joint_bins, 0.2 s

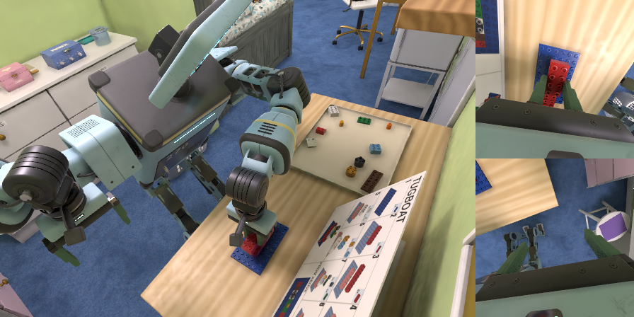R joints 48 102 25 131 125 -109 48, 301 -378 224, 0 0 -100, 0 -100 0, 110. L joints 141 -9 -102 71 -70 81 -7, 497 -118 74, 1 0 -100, -99 -11 -1, 31. Torso joints 283. Base. Camera 743 -357 718, -52 47 -71, 75 66 -11

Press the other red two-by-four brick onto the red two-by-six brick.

128 128 128 128 128 128 128 255 127 128 127 128 127 127 128 1 128 128 128 128
